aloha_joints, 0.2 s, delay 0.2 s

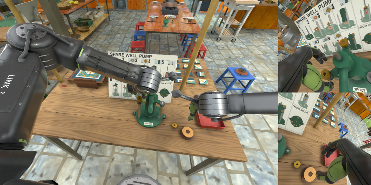R joints 106 45 -119 132 -129 82 -67, 422 -186 171, -1 0 -100, 94 -34 -1, 46, tips 15 16 124, 23 77 126, 6 77 125, -10 40 66, -21 39 60. L joints 104 17 -111 110 65 -90 125, 468 54 196, 1 0 -100, -87 -49 -1, 59, tips 13 -8 124, 23 -81 125, 6 -81 125, -10 -40 66, -21 -39 60. Torso joints 440. Base. Camera 103 8 628, 67 9 -74, 14 -99 0
[1.822, 0.296, -1.933, 1.926, 1.135, -1.573, 2.176, 0.61, 0.013, -0.008, 0.124, 0.023, -0.081, 0.125, 0.006, -0.081, 0.125, -0.010, -0.040, 0.066, -0.021, -0.039, 0.060, 1.843, 0.793, -2.079, 2.296, -2.257, 1.425, -1.166, 0.48, 0.015, 0.016, 0.124, 0.023, 0.077, 0.126, 0.006, 0.077, 0.125, -0.010, 0.040, 0.066, -0.021, 0.039, 0.060, 0.440, 0.000, 0.000, 0.000]

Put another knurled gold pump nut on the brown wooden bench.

[1.824, 0.295, -1.926, 1.963, 1.140, -1.594, 2.207, 0.57, 0.015, -0.012, 0.124, 0.023, -0.081, 0.125, 0.006, -0.081, 0.125, -0.010, -0.040, 0.066, -0.021, -0.039, 0.060, 1.843, 0.794, -2.079, 2.297, -2.258, 1.425, -1.165, 0.49, 0.015, 0.016, 0.124, 0.024, 0.077, 0.126, 0.006, 0.078, 0.125, -0.010, 0.040, 0.065, -0.022, 0.039, 0.059, 0.440, 0.000, 0.000, 0.000]
